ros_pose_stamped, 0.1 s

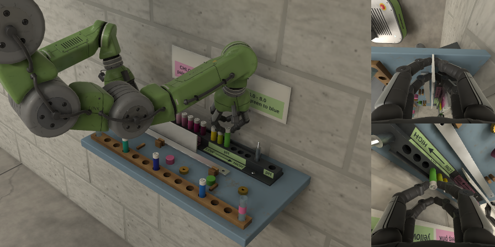R 643 -248 91, 25 26 -93, -71 71 0, 10, tips 19 -13 146, 18 14 146, -18 7 144, -18 -4 143. L 577 86 25, 0 -37 -93, 100 0 0, 0, tips 18 6 146, 18 -8 146, -18 -7 146, -18 6 146. Base. Camera -230 -861 770, 63 56 -54, 66 -75 1
right_pose: {position: {x: 0.6425, y: -0.2481, z: 0.0906}, orientation: {x: -0.375, y: 0.909, z: 0.072, w: 0.168}}
right_gripper: {position: 0.0102}
right_thumb: {thumb_x: 0.0186, thumb_y: -0.0127, thumb_z: 0.1463}
right_index: {index_x: 0.0184, index_y: 0.0135, index_z: 0.1465}
right_middle: {middle_x: -0.0184, middle_y: 0.0073, middle_z: 0.1437}
right_ring: {ring_x: -0.0184, ring_y: -0.0044, ring_z: 0.1435}
left_pose: {position: {x: 0.5766, y: 0.0863, z: 0.0247}, orientation: {x: 0.693, y: 0.696, z: -0.133, w: 0.135}}
left_gripper: {position: 0.0000}
left_thumb: {thumb_x: 0.0184, thumb_y: 0.0061, thumb_z: 0.1462}
left_index: {index_x: 0.0184, index_y: -0.0076, index_z: 0.1458}
left_middle: {middle_x: -0.0184, middle_y: -0.0073, middle_z: 0.1457}
left_ring: {ring_x: -0.0184, ring_y: 0.0065, ring_z: 0.1461}
base: {forward: 0.0000, left: 0.0000, turn_left: 0.000}

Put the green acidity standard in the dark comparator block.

right_pose: {position: {x: 0.6428, y: -0.2488, z: 0.0777}, orientation: {x: -0.375, y: 0.909, z: 0.071, w: 0.168}}
right_gripper: {position: 0.0000}
right_thumb: {thumb_x: 0.0186, thumb_y: -0.0009, thumb_z: 0.1414}
right_index: {index_x: 0.0184, index_y: -0.0050, index_z: 0.1386}
right_middle: {middle_x: -0.0184, middle_y: -0.0022, middle_z: 0.1394}
right_ring: {ring_x: -0.0184, ring_y: 0.0045, ring_z: 0.1393}
left_pose: {position: {x: 0.5763, y: 0.0863, z: 0.0251}, orientation: {x: 0.693, y: 0.695, z: -0.134, w: 0.136}}
left_thumb: {thumb_x: 0.0184, thumb_y: -0.0127, thumb_z: 0.1363}
left_index: {index_x: 0.0184, index_y: 0.0186, index_z: 0.1307}
left_middle: {middle_x: -0.0184, middle_y: 0.0195, middle_z: 0.1289}
left_ring: {ring_x: -0.0184, ring_y: -0.0214, ring_z: 0.1282}
